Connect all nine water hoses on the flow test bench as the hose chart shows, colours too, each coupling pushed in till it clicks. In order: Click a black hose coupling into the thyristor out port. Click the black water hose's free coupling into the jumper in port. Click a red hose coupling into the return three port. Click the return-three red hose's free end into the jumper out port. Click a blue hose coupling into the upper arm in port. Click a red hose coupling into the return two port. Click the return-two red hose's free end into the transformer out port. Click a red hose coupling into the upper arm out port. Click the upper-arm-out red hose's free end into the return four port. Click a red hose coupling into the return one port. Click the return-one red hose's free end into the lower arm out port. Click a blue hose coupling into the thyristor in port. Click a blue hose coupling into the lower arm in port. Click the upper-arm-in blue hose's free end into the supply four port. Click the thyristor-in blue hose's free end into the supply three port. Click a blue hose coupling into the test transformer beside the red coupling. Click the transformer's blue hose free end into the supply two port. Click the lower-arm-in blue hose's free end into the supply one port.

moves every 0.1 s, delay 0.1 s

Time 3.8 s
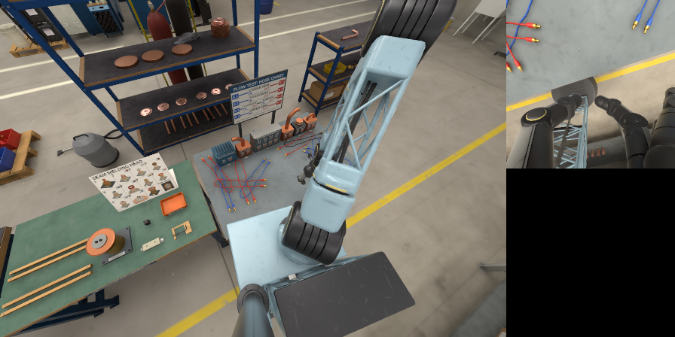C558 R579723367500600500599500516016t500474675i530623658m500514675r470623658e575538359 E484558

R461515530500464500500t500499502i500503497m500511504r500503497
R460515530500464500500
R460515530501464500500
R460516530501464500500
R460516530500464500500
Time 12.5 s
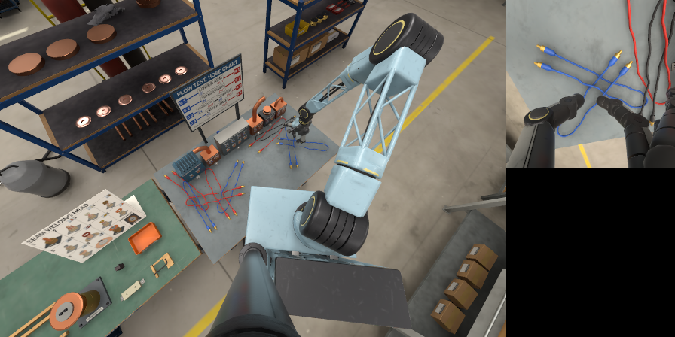C568 R575750410500600500460500591019t500478676i530623658m500520678r470623658e600576368 E505568

Ri500484511r500484511
Ri500483510r500483510
Ri500483509r500483509
Ri500482508r500482508
Ri500482507r500482507
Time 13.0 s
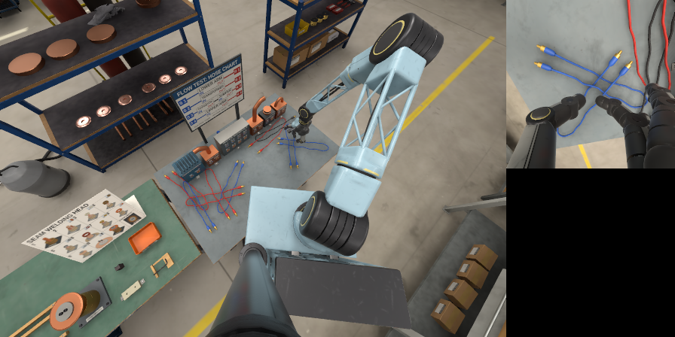C568 R575750410500600500460500591016t500479676i530596676m500519678r470596676e600576368 E505568

Ri500484505r500484506
Ri500487504r500487504
Ri500490502r500491502
Ri500492501r500494500
R500500502i500494500r500495500
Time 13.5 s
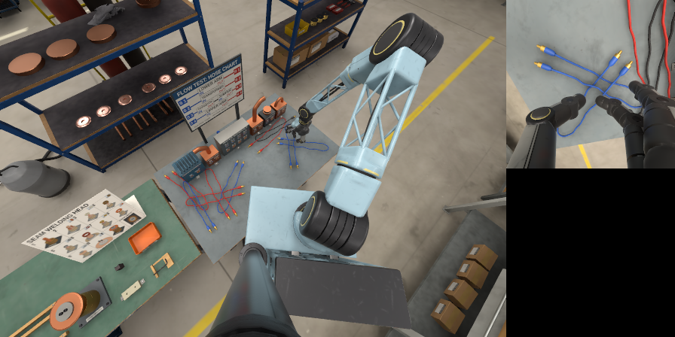C568 R575750410500600500460500591016t500479676i530574683m500519678r470574683e600576368 E505568

R502503511i500494500r500495500
R504507524i500494500r500494500
R507511540500499500500i500494500r500494500
R509514552500497500500i500494499r500494500
R511516561500497500500i500495499r500494499e515548509
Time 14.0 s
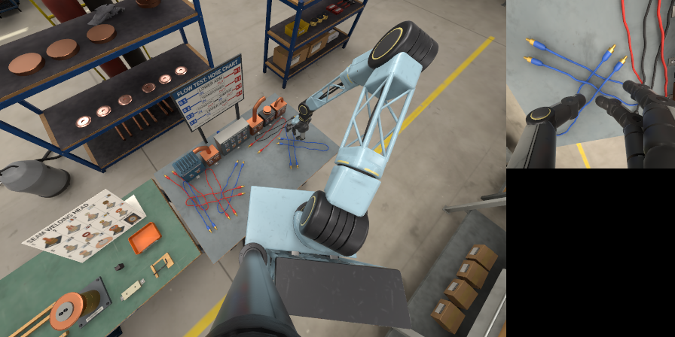C568 R576752419500600500459500591016t500479676i530565683m500519678r470567683e603582369 E505568

R511518565500497500500i500495499r500494499
R512518564501496500500i500494499r500495499
R510518562502496500500i500494499r500494499
R509518557502497500500i500494499r500494499
R508519552502497500500i500494498r500494499
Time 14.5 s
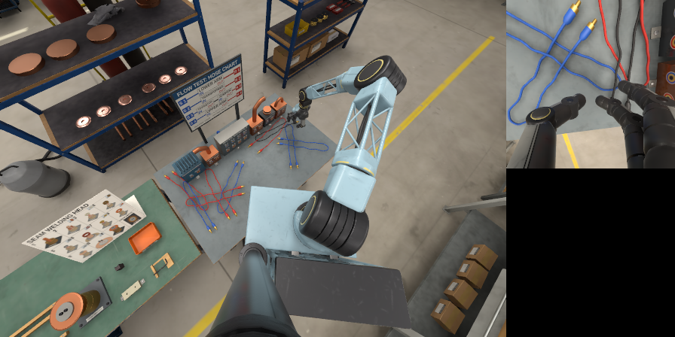C568 R582761450500600499453501588016t500479676i530556681m500519678r470557681e606609374 E505568

R507521540i500495498r500495498
R505523526i500495498r500495498e487541506
R501518512501499499500r500495498e493527501
R500509504e496511501
hold
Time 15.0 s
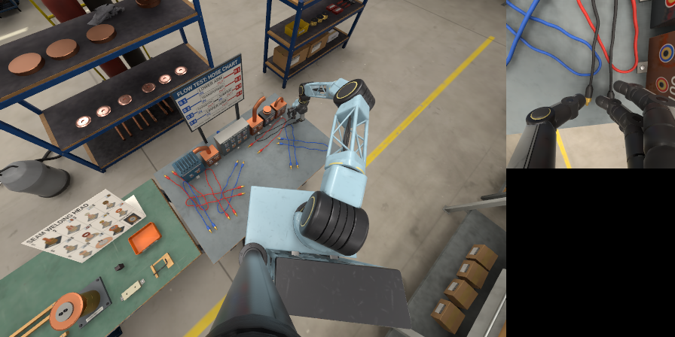C568 R585772468499600499451501587016t500479676i530547678m500519678r470548678e599633378 E505568

hold
R500500500
R498502499501502500500
R493504496501506500500
R490508494501509500500
